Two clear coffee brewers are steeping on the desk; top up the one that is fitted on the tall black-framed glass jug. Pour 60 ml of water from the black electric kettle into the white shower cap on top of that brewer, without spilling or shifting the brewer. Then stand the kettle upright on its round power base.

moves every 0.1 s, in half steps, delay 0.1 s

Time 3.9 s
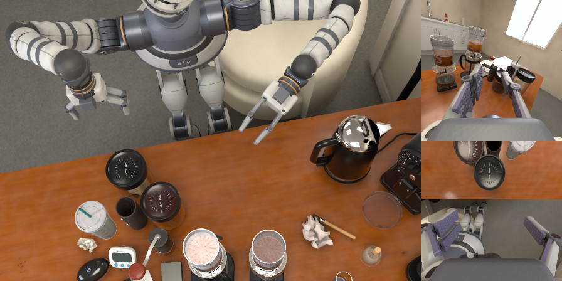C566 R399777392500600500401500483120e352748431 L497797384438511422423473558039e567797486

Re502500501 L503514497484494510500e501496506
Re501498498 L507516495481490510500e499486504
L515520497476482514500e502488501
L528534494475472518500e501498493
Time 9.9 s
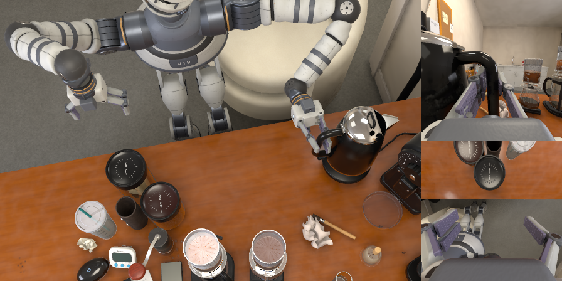C566 R399777391500600500401500483120e352748431 L544813380523473407403496477021e567799483

L481442495501500486500
L462430492501506486500
L445422491499512489500
L427418491499518494500
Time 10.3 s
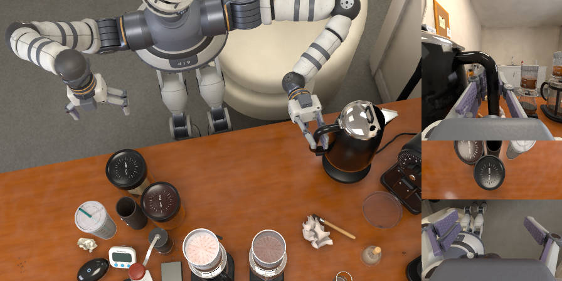C566 R399777391500600500401500483120e352748431 L538800379519473406402498480021e567797484

L414420491498520496500
L404422491498524499500
L401426488499524502500e490458453
L400428490499526504500e484458453
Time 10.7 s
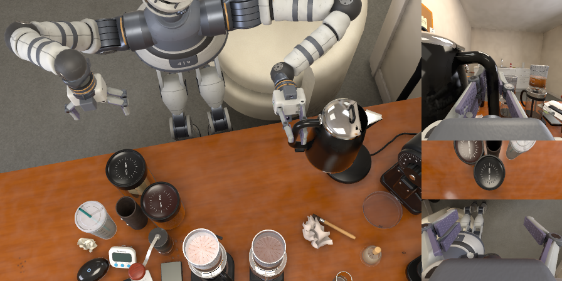C566 R399777391500600500401500483120e352748431 L523787377509473404400494493021e566791480

L397434490501528506500e480454452
L397436490499530507500e476450454
L394438488499532507500e470448452
L394442488501532508500e470452455
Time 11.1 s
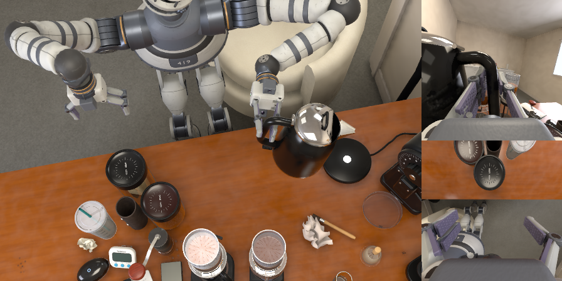C566 R399778391500600500401500483120e352747431 L501774375491474404403482514021e561779467

L394442488501534508500e464454455
L395442486501536511500e460454457
L399450484502534510500e460462457
L406456482504534511500e466476459
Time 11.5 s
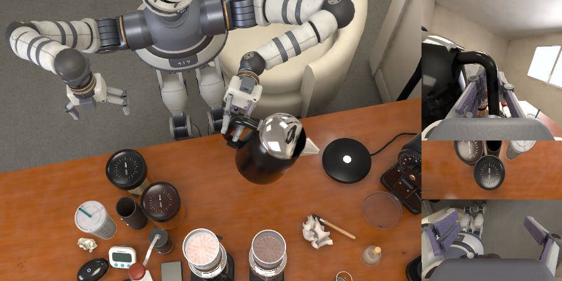C566 R399777392500600500401500483120e352747431 L483766372475475407410471532021e556773461

L413454483504536511500e470482465
L419458482505536509500e470488465
L421462479505534509500e468492461
L419466472507532511500e463494454
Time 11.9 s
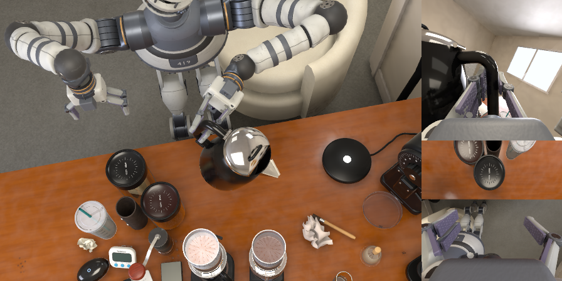C566 R399777392500600500401500483120e352747431 L465758368455477414424460550020e550768453

L416466467508532512500e455500445
L409466459511530512500e443500437
L406470451511524512500e431500433
L406472444511516512500e418494435
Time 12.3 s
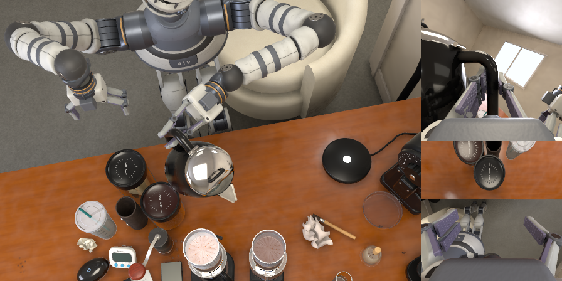C566 R399778391500600500401500483120e352748431 L445752360438480424443445561020e538768439

L412474440513512513500e415492443
L437472438519506515500e422490456
L470466436523502519500e439484476
L507464438526498522500e458476494
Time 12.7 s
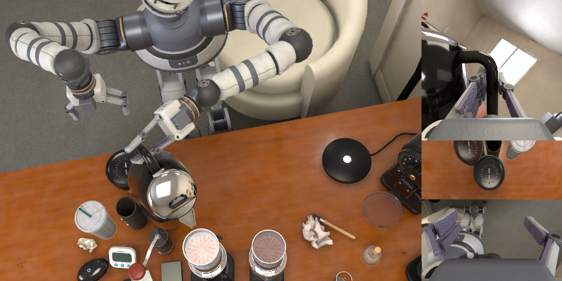C566 R399777391500600500401500483120e352747431 L431748348435483426454431556020e523766430

L531462443528496523500e474470507
L545468449528494520500e481468513
L542460455523496519500e482468516
L537470461520496517500e477470512
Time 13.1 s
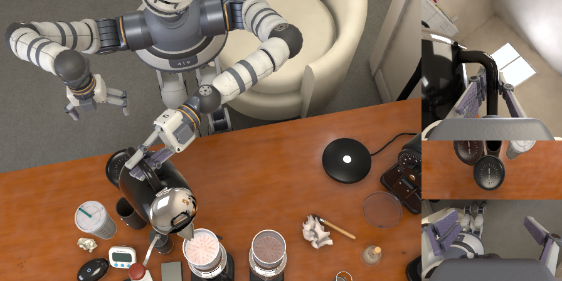C566 R399777391500600500401500483120e352748431 L437742338438489423465415540019e518760432

L528474469516496516500e480478509
L522480477512496510500e482482509
L514484486509498508500e486488507
L508488494e492492506
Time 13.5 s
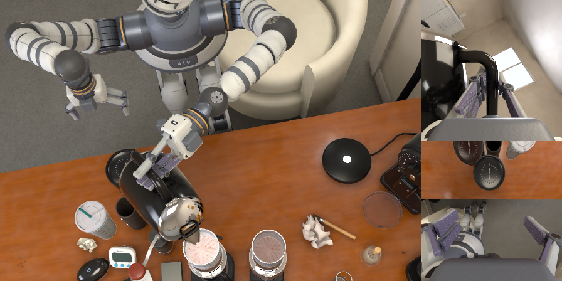C566 R399778391500600500401500483120e352748431 L441739333439492421472409531019e515756433

Le499500502
L502492501499500504500e498498499
Le502500501
L500498503500500503500e500498503
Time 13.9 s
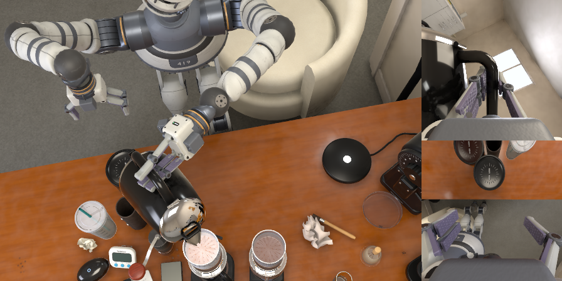C566 R399777391500600500401500483120e352748431 L442738333440490421474409531019e514756433

Le499494504
L500494503e499496504
Le499496504
L499498502500500503500
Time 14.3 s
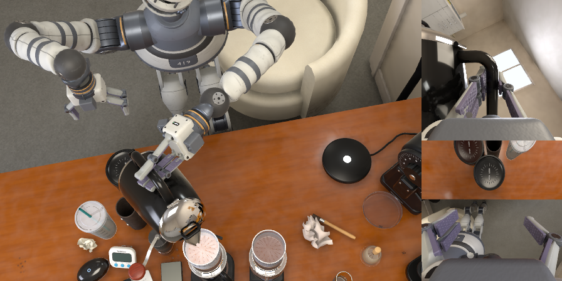C566 R399778391500600500401500483120e352748431 L442739333440491421474408530019e514756433

hold
hold
hold
hold
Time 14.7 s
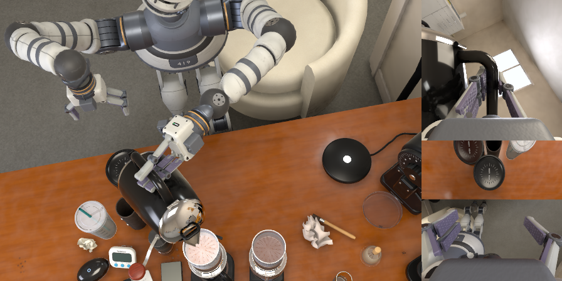C566 R399777391500600500401500483120e352748431 L442739333440490421475408531019e515757432

hold
hold
hold
hold
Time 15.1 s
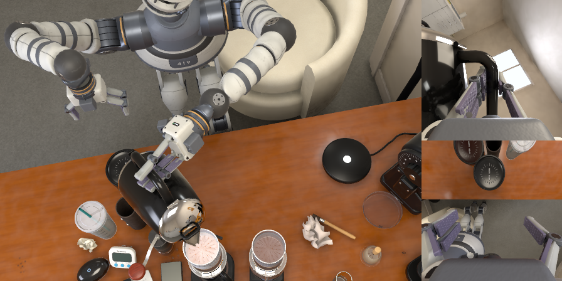C566 R399778391500600500401500483120e352748431 L442739333440490421474408531019e515757432

hold
hold
hold
L500496503500500503500
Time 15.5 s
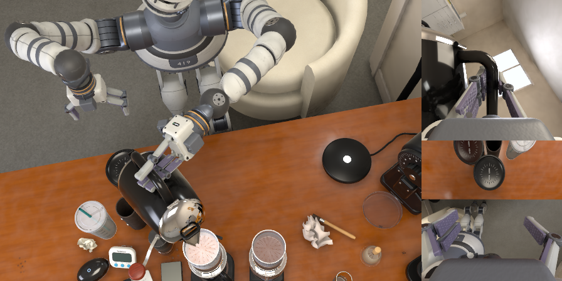C566 R399777391500600500401500483120e352748431 L442739333440490421474408531019e515757432

hold
L500496503
hold
hold
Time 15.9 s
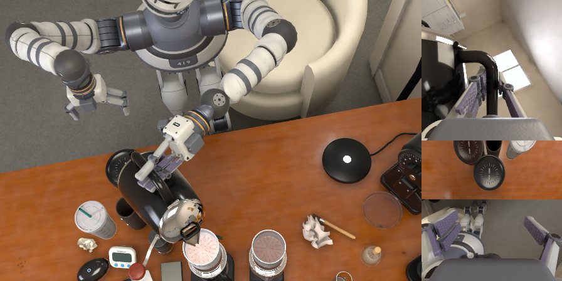C566 R399777391500600500401500483120e352748431 L442739333440490421475408531019e516758432

hold
hold
hold
hold
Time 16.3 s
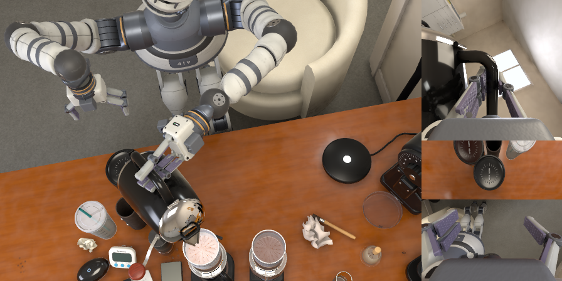C566 R399778391500600500401500483120e352748431 L442739333440490421475408531019e515758432

hold
hold
L500494503502500501500
L500492503505500504500
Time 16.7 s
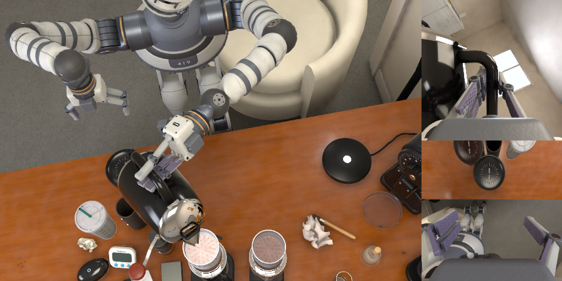C566 R399778391500600500401500483120e352748431 L442739333440490421475408530019e515758432

hold
L499492502505498504500
L499496502505498504500
L499494504
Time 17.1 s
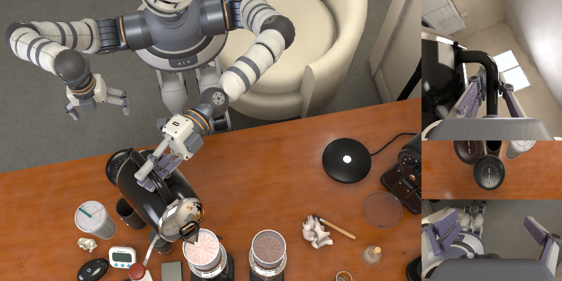C566 R399778391500600500401500483120e352748431 L442738333441491420477407527019e514756433

hold
L499494504500500503500
hold
hold
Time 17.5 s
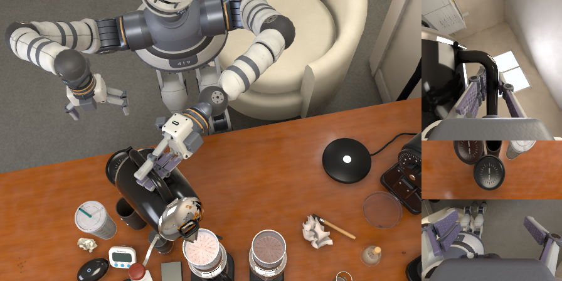C566 R399777391500600500401500483120e352748431 L441738333441491420478406527019e514756433

hold
hold
hold
L501496506
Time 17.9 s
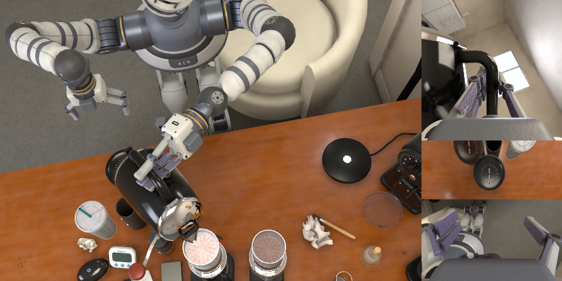C566 R399777391500600500401500483120e352748431 L441738333441491420478406527019e515756433

hold
hold
hold
hold
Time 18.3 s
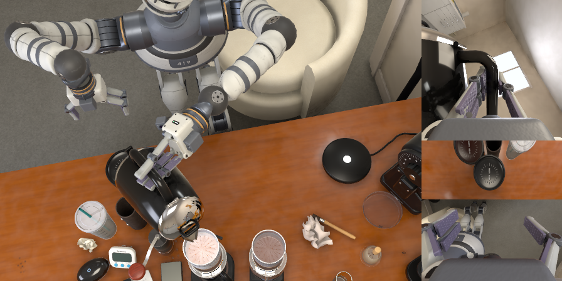C566 R399777391500600500401500483120e352748431 L441738333441491420478406527019e515757433

hold
L502492501503502503500
L503492500
L504488498503500503500
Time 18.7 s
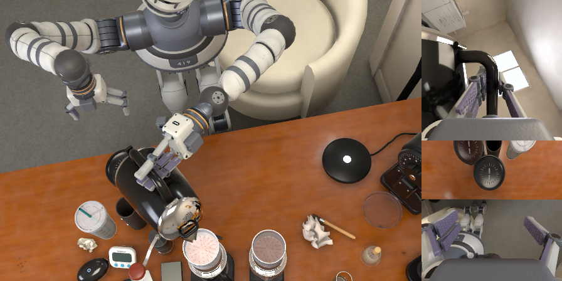C566 R399778391500600500401500483120e352748431 L442738333440491421480406526019e514754434

L504492498503498503500
L501490498503498503500
L503492500503498503500
hold
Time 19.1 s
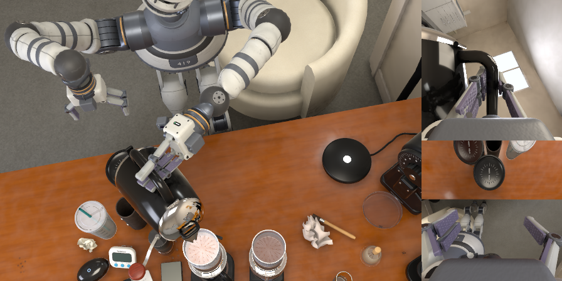C566 R399778391500600500401500483120e352748431 L442737332440492420480405525019e511752436

hold
hold
hold
hold
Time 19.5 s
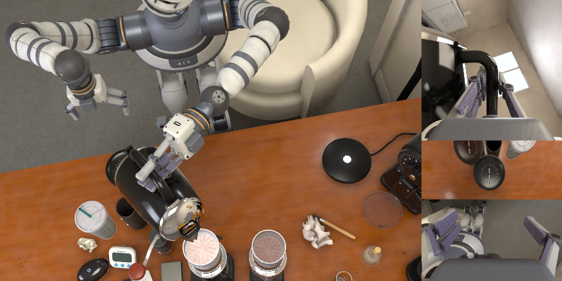C566 R399778391500600500401500483120e352748431 L442737332441492420480405524019e511751436

L502496501
L503494500503500503500
L503492500
L502490501503500503500
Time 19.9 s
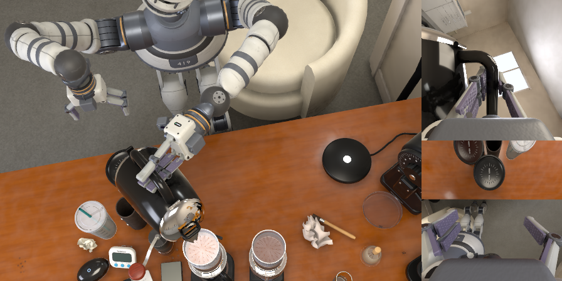C566 R399778391500600500401500483120e352748431 L443737332440493420481405523019e509749437

hold
L503494500502498504500
hold
hold
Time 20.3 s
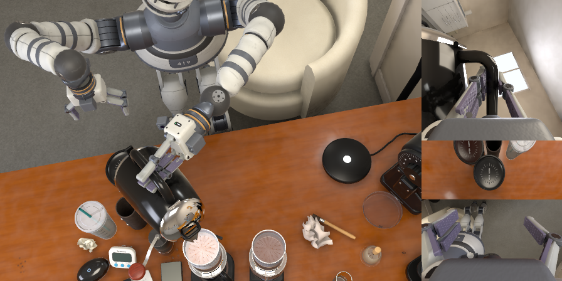C566 R399778391500600500401500483120e352748431 L443736331441492419482404522019e508749437

hold
hold
hold
hold
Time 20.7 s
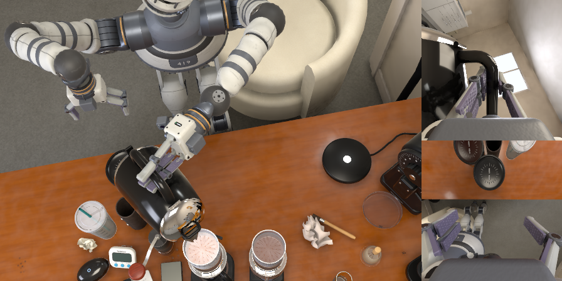C566 R399778391500600500401500483120e352748431 L443736331441492419482404522019e508749437

L499496502
L500494500503502503500
L503494500
L502492501503500503500
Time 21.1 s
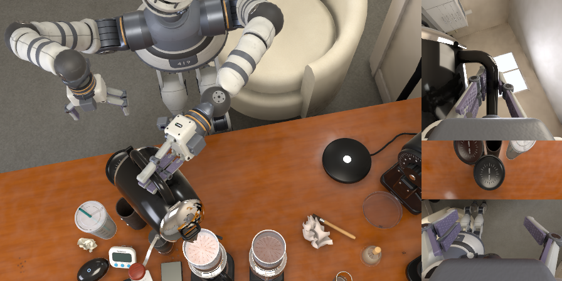C566 R399778391500600500401500483120e352748431 L443736331440493420483404522019e507749438

L503492500
L503494500
L502494501
hold
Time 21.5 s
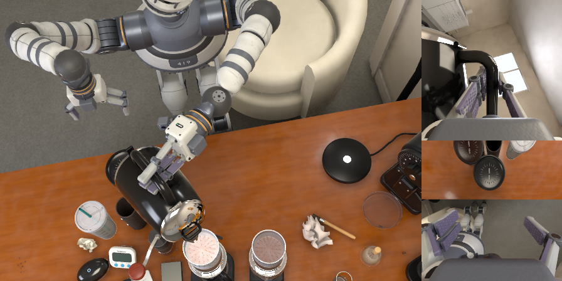C566 R399778391500600500401500483120e352748431 L444736330441493420483404521019e505747438

L497494503503500503500
hold
hold
hold
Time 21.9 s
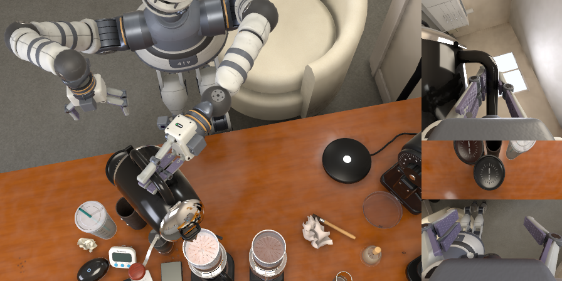C566 R399777391500600500401500483120e352748431 L443735331441494420483404520019e504747439

L503498503
hold
hold
L500494503
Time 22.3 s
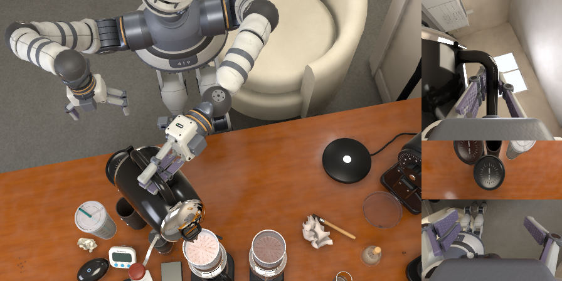C566 R399778391500600500401500483120e352748431 L444736330441494420483404520019e504747439

L502494501502500504500
hold
L503494500
L502494501503500503500
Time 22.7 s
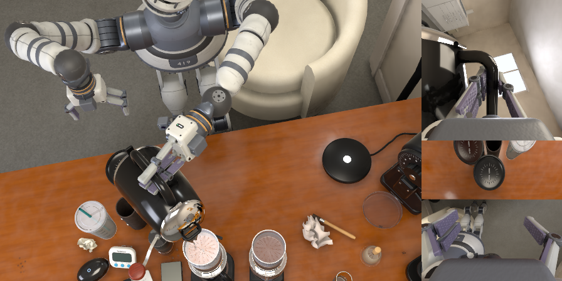C566 R399778391500600500401500483120e352748431 L444735330441493420484403520019e504747439

hold
hold
hold
hold
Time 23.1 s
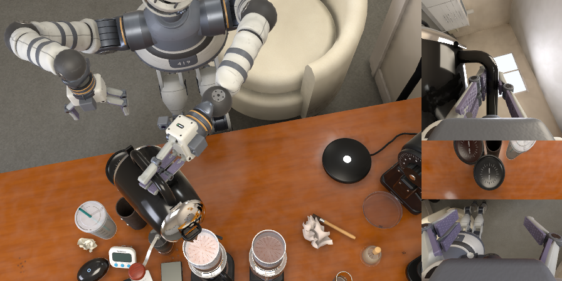C566 R399777391500600500401500483120e352748431 L444735330441494419484403519019e503746439

hold
hold
hold
L500494503
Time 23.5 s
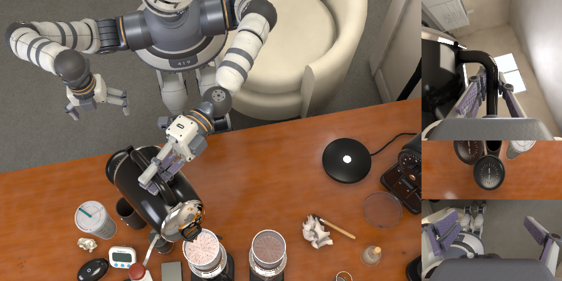C566 R399777391500600500401500483120e352748431 L444735330441494420484403519019e503747439

L502494501
hold
hold
L499496502503500503500
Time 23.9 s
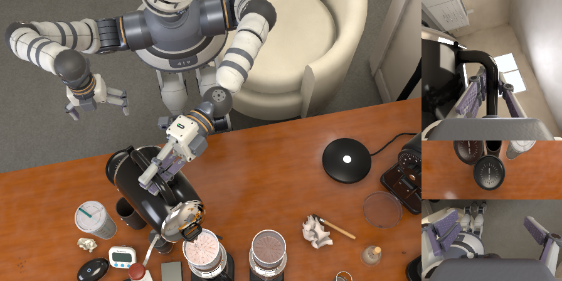C566 R399777391500600500401500483120e352748431 L444735330441494420484403519019e502746439

hold
hold
hold
L503496503
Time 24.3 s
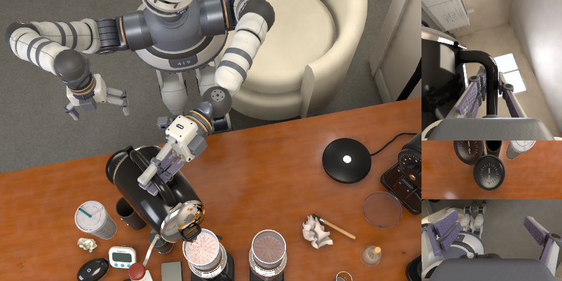C566 R399777391500600500401500483120e352748431 L444735330441494420485403518019e502746439

hold
hold
L500494503
hold
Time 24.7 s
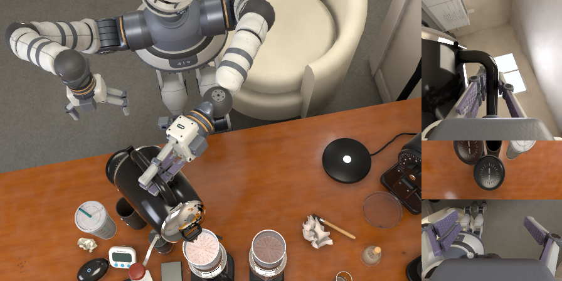C566 R399777391500600500401500483120e352748431 L444735330441494420485403518019e502746439

hold
hold
L500494503502500504500
hold
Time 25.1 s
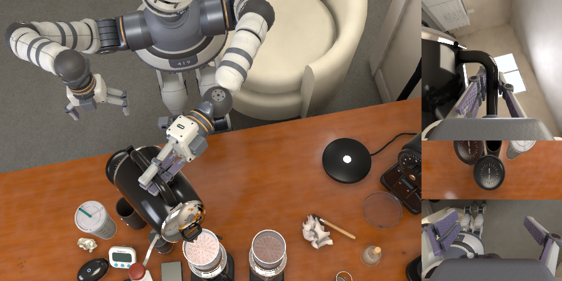C566 R399778391500600500401500483120e352748431 L444735329441494420485403518019e501746439

hold
hold
L500496503
hold
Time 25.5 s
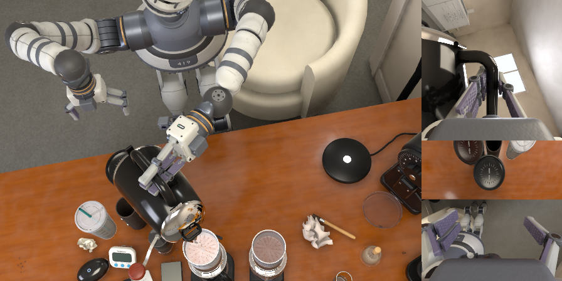C566 R399778391500600500401500483120e352748431 L444735329441494420485403518019e502746439

hold
hold
L502494501503500503500
L503494500
